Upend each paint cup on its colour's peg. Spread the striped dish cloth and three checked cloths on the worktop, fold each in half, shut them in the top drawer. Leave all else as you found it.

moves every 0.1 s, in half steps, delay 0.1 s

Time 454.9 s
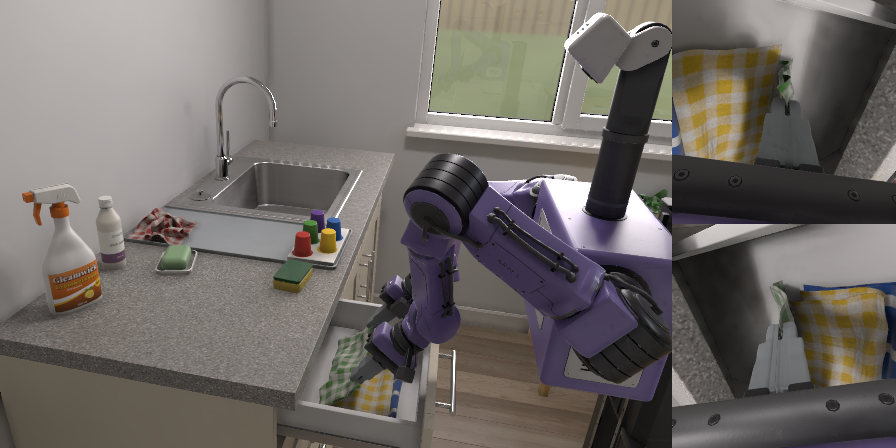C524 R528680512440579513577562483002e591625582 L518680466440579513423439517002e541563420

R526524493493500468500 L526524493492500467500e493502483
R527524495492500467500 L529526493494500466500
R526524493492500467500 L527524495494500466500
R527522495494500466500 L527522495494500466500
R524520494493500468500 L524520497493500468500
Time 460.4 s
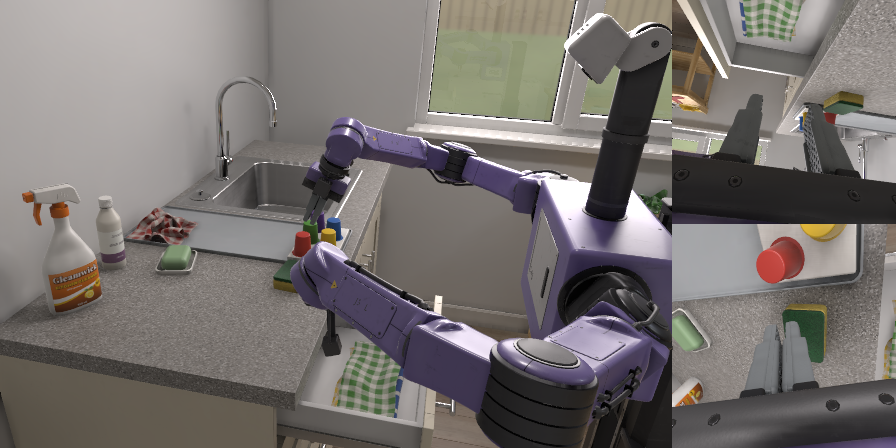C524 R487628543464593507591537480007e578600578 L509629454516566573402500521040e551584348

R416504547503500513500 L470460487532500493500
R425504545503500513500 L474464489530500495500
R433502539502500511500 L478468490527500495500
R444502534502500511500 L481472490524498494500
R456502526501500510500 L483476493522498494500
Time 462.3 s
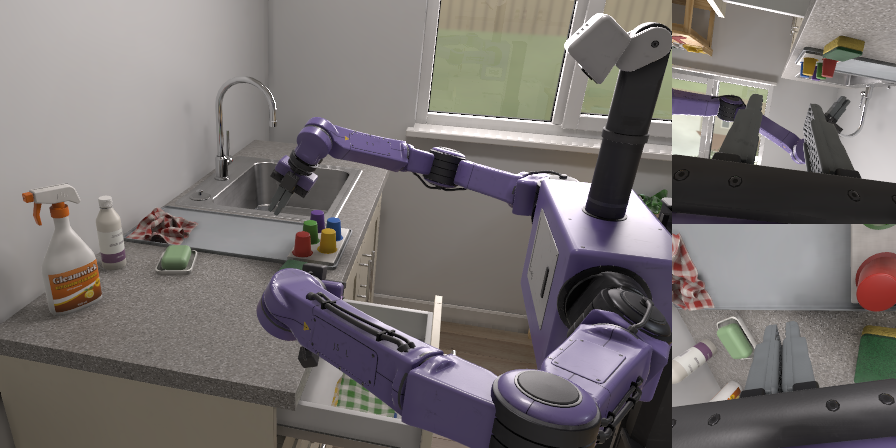C524 R466628555453588510586548481007e570601571 L501619451519541589402500521040e552591345

B519500500
B533500500
L490506501 B546500500
B555500500
B561500500
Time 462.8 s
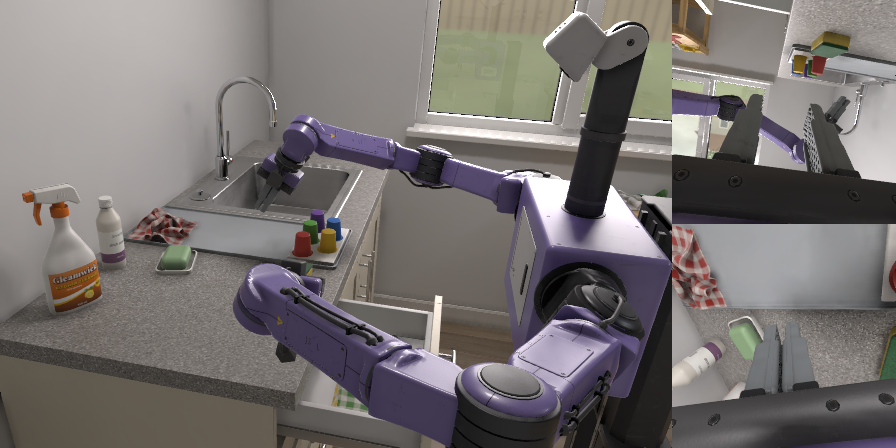C524 R455628557453588510586548481007e558601574 L490618454519541589402499521040e540591348

B564500500
B564500500
B560500499
B553500499
B543500500
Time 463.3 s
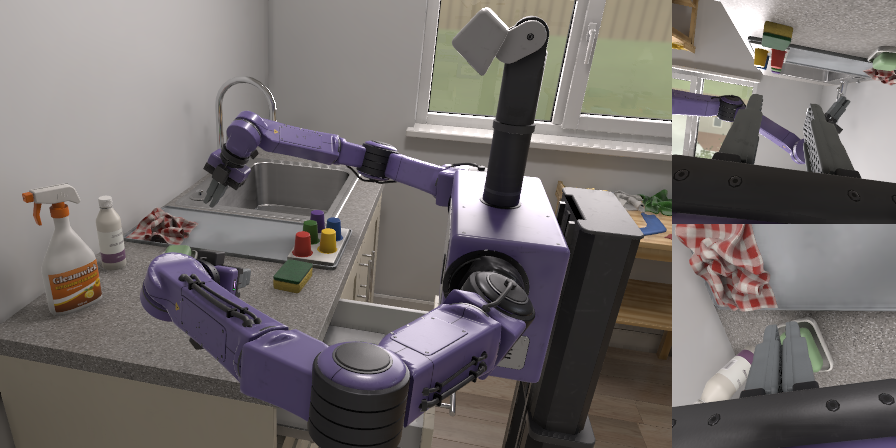C524 R422629564453588510586548481007e526601580 L457619460519541589402500521040e508591354

B531500500
B517500500
hold
hold
hold
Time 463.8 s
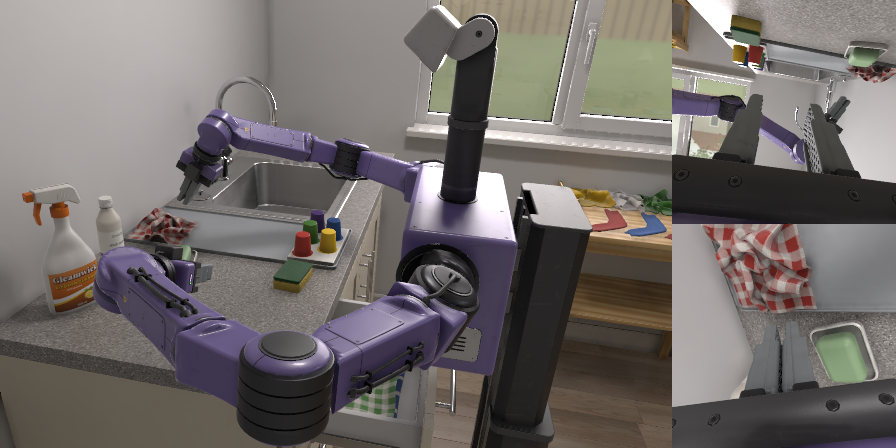C524 R408629567454588510586547481007e513601583 L443619463520541589402500522040e494591357

hold
hold
R493516501
R493528501
R489548502
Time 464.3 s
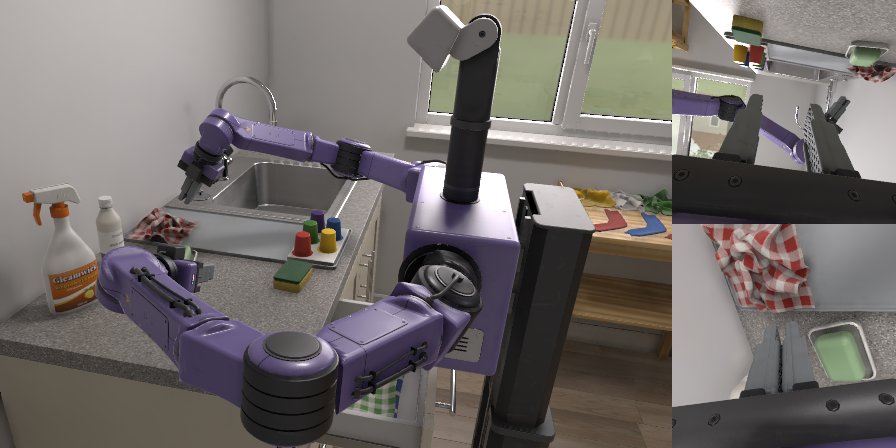C524 R408629567453588510586548481007e513601583 L444619463520541589402500521040e495591357

R481562503
R476574506
R474580504
R476576503
R479570503
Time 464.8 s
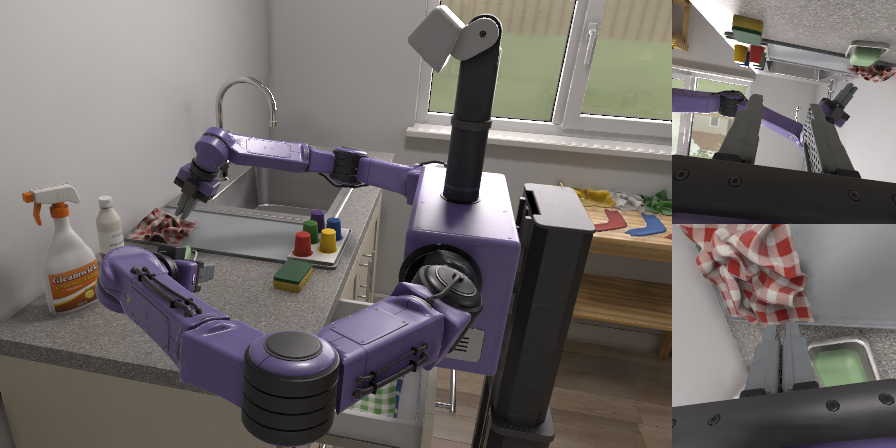C524 R405641568454588510586547481007e511607581 L444619463519541589402500521040e495591357

R480558504
R480548504
R483540505
R484534503
R487528503
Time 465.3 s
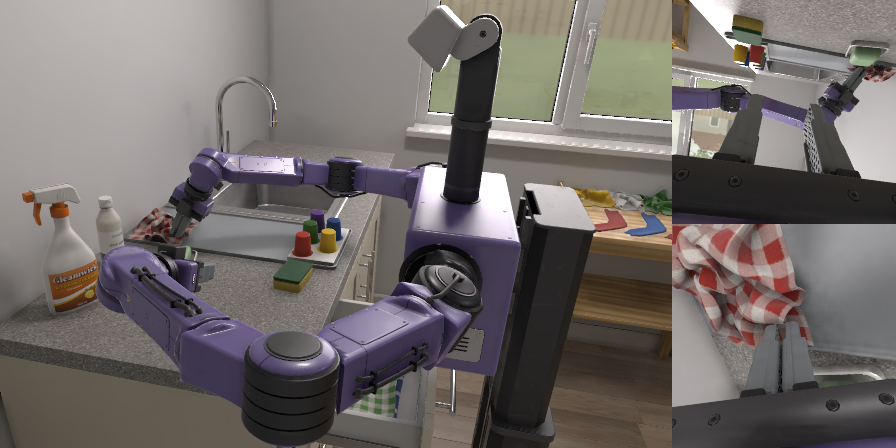C524 R400654568453588510586548481007e508611577 L444619463519541589402500521040e495591357

R489524502500500500497
hold
hold
R500502500500500500508
R501500501
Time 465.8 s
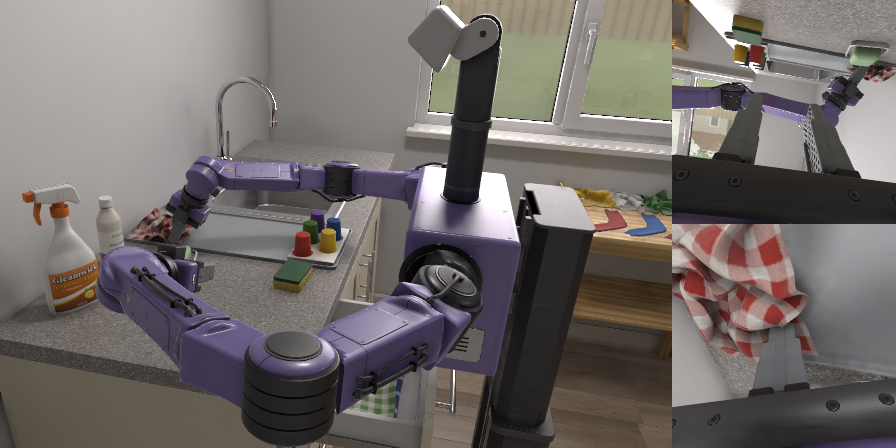C524 R398658569453588510586548481000e507613574 L444619463519541589402500521040e495591357

R501504501
hold
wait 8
R503504503
R507504502
R514506504
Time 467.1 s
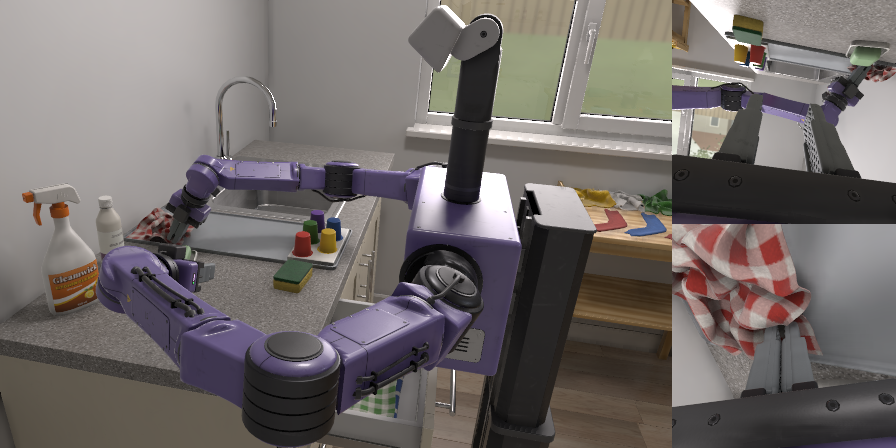C524 R398658569453588510586548481006e507613574 L444619463519541589402500521040e495591357

R521506503
R528510504
R532512503
R535514504
R537518505
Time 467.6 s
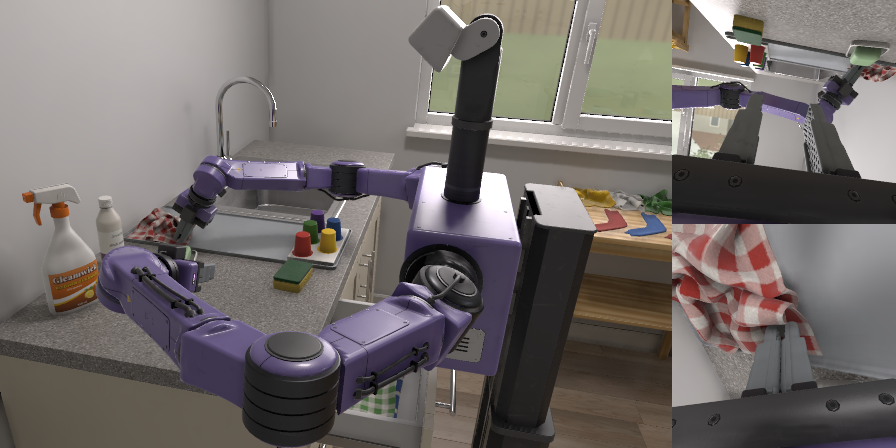C524 R403658569453587510586548482005e510614579 L444619463519541589402500521040e495591357

R538520506
R538522506500500497500
R538524506
R538524506
R539526508
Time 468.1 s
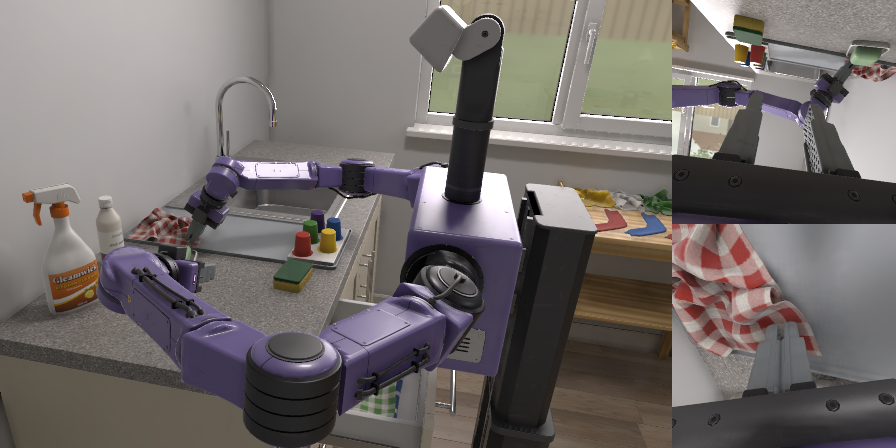C524 R410658569452587510585549482004e517614585 L444619462519541589402500521040e495591357

R539528508
R541528507
R541530507
R541530507
R538532506
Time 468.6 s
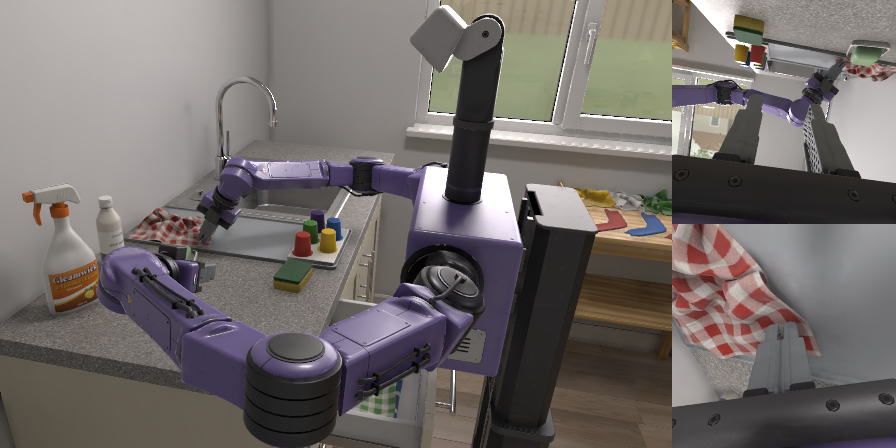C524 R417658570451587510585550482004e523615590 L444619462519541589402500521040e495591357

R534532508
R528530507
R521530505
hold
hold
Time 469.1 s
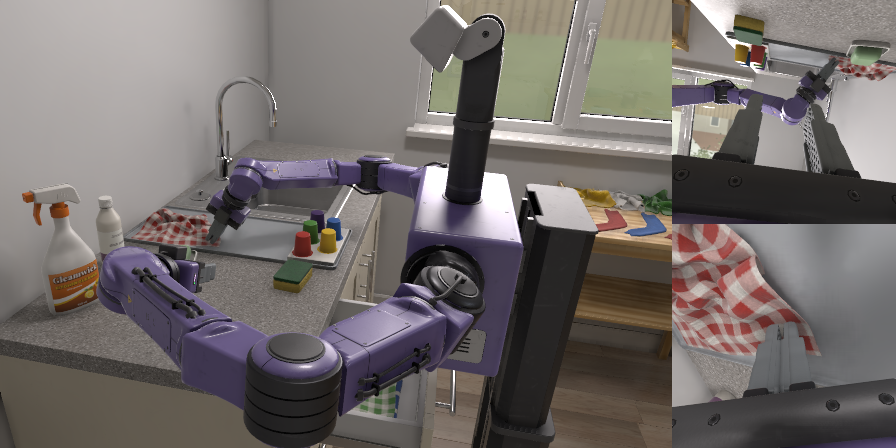C524 R423658571451587510585550482003e528614594 L444619462519541589402500521040e495591357

hold
hold
R503506503496504493500
R508506501495508486500
R510496499491510481500
R511484498490512477540
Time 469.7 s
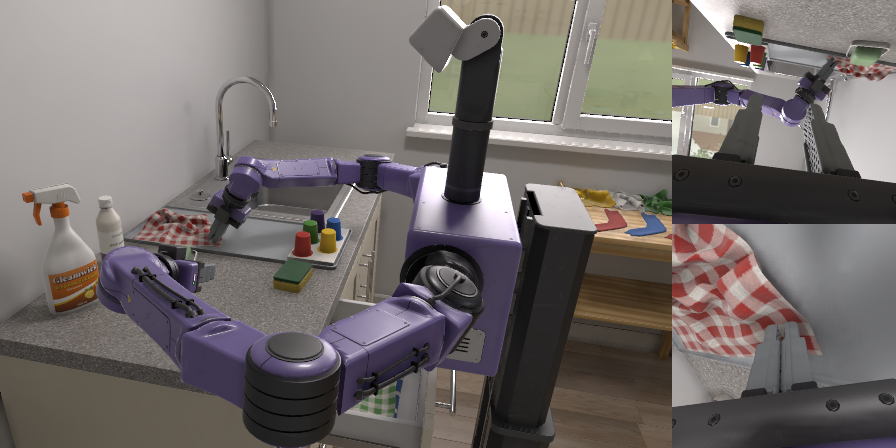C524 R424658571455589510586546479005e528614594 L444619463519541589402500521040e495591357

R510478496489520478540
R507478496489526478540
R506484495489532478511
R504488496487536477500
R504490496486538475500
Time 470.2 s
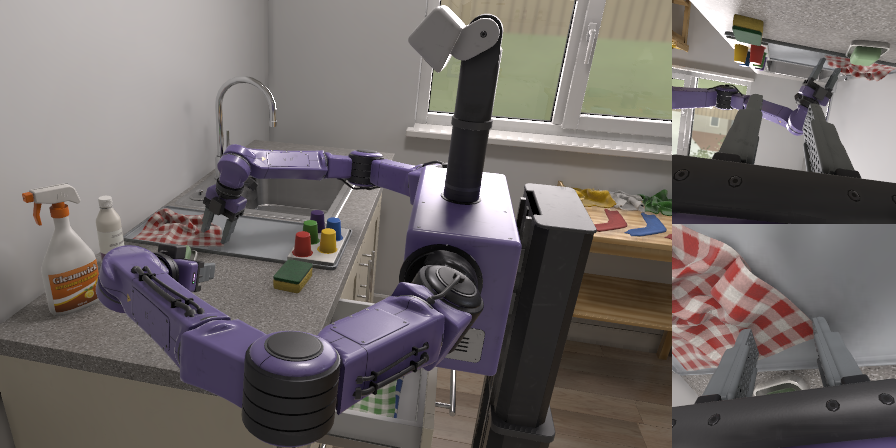C524 R425654570470595508587530462053e522610591 L444619463519541589402500521040e495591357

R504492496486540475500
R506492495486540475500
R503492495487540477500
R503492495487538477500
R503494495489536478500
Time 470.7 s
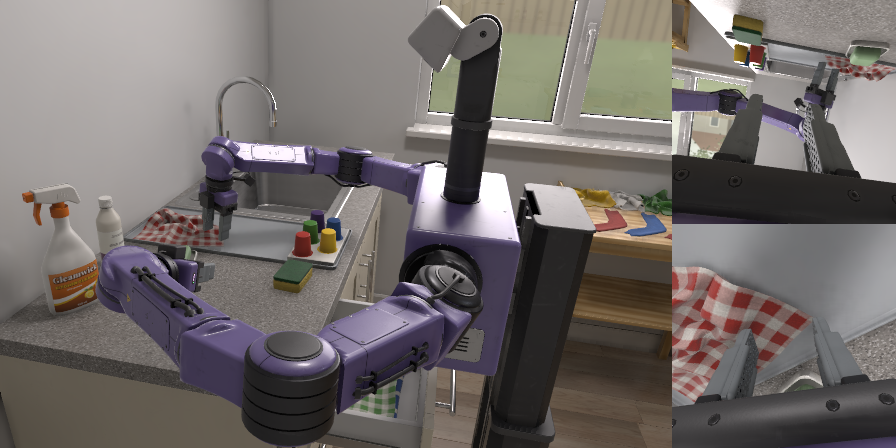C524 R426653569489599504576511436053e515606584 L444619463519541589402500521040e495591357

R504494496488530481500
R504496496491526484500
R503496497
hold
hold
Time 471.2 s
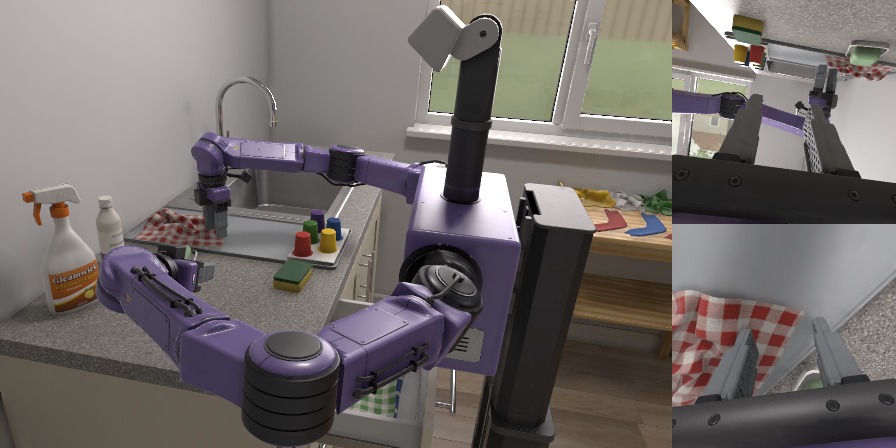C524 R427651568501600498563498423053e509604579 L444619463519541589402500521040e495591357

R500500500500502500500
hold
hold
hold
R501506501500492500500
R501512501501486501500
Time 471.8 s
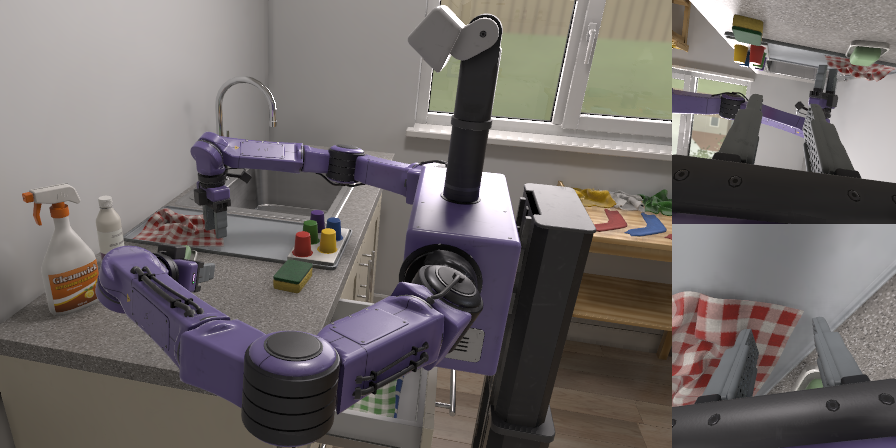C524 R427651568502600498562497422053e509604578 L444619463519541589402500521040e495591357

R501518501501478501500
R503522500501476501500
R501526499501472501500
R503526497501472501500
R501522499501474501500
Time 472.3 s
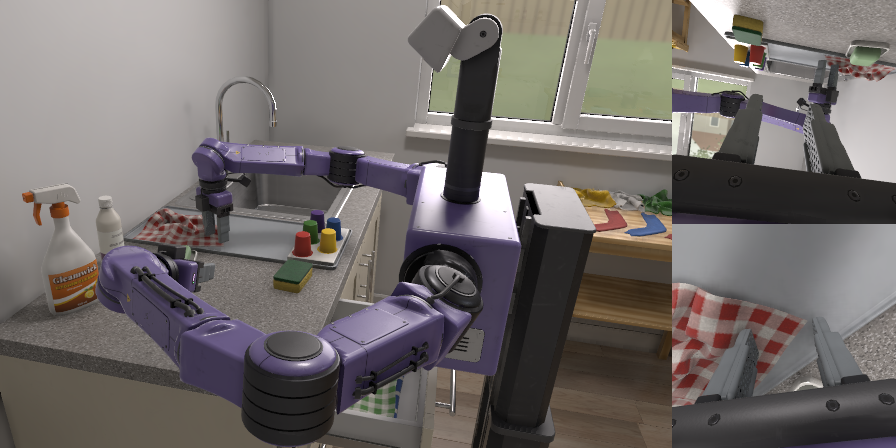C524 R427656568501600499574499433053e510605579 L444619463520541589402500521040e495591357

R503518500501478501500
R501512501501486501500
hold
R500502500
hold
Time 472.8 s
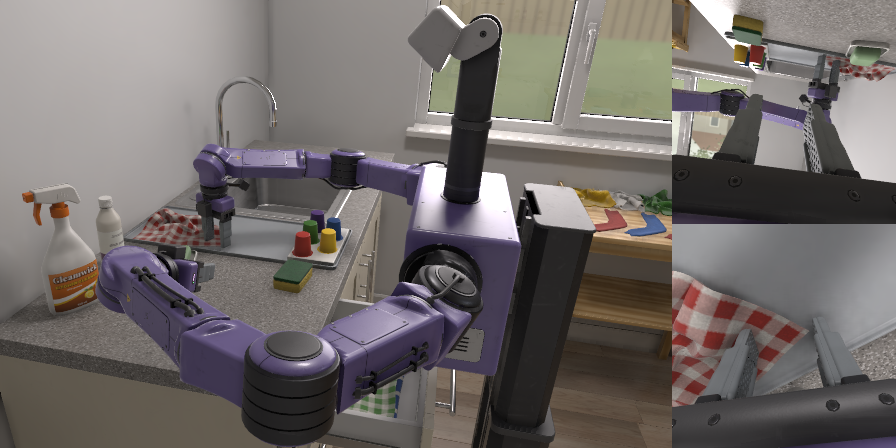C524 R427659568500600500582500442053e510607580 L444619463519541589402500521040e495591357

hold
R500502500
R500504500
R500508500
R500510500
R500510500
R500512500
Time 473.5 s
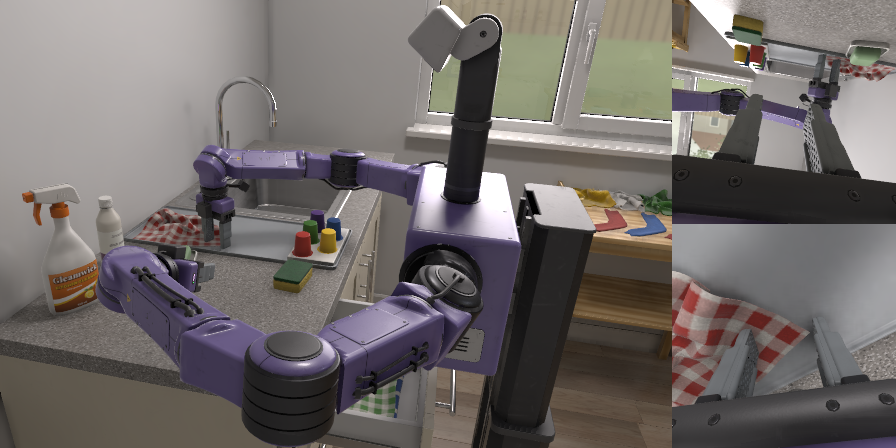C524 R427659568500600500582500442053e510607580 L444619463519541589402500521040e495591357

R500510500
hold
R500508500499498499496
hold
hold
